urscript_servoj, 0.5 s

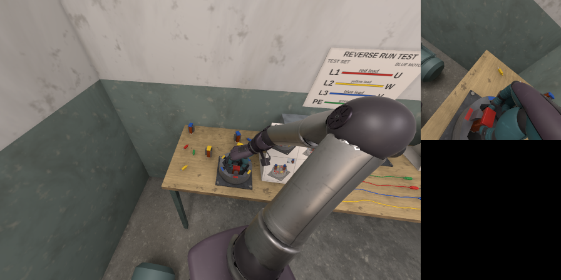R joints 63 29 36 114 26 50 -115, 404 -98 108, -1 0 -100, 39 92 -1, 16, tips 15 25 125, 15 67 125, 7 45 62, -10 42 56, -22 42 51. Torso joints 648. Camera 20 131 735, 67 -18 -72, -26 -97 0
servoj([1.1036, 0.5148, 0.6286, 1.9898, 0.4476, 0.8699, -2.0077])
rq_move(213)
set_thumb([0.015, 0.025, 0.125])
set_index([0.015, 0.067, 0.125])
set_middle([0.007, 0.045, 0.062])
set_ring([-0.010, 0.042, 0.056])
set_little([-0.022, 0.042, 0.051])
set_torso([0.648])

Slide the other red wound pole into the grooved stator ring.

servoj([1.0952, 0.5501, 0.6206, 1.9956, 0.4405, 0.8337, -2.0217])
rq_move(253)
set_thumb([0.017, 0.043, 0.119])
set_index([0.018, 0.048, 0.120])
set_middle([0.007, 0.045, 0.063])
set_little([-0.021, 0.042, 0.051])
